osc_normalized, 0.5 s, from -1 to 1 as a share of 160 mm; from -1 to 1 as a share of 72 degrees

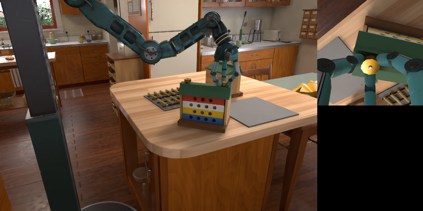R 574 -252 1117, 0 0 -100, -41 91 0, 23, tips 0 -19 152, 17 10 151, -17 10 152. Base. Camera -23 -971 1377, 36 86 -37, 92 -40 -3

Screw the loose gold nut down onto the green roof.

[-0.001, -0.005, 0.000, 0.001, -0.001, -0.299, 0.90, 0.000, 0.029, -0.021, -0.040, -0.020, -0.032, 0.034, -0.021, -0.034, 0.000, 0.000, 0.000]
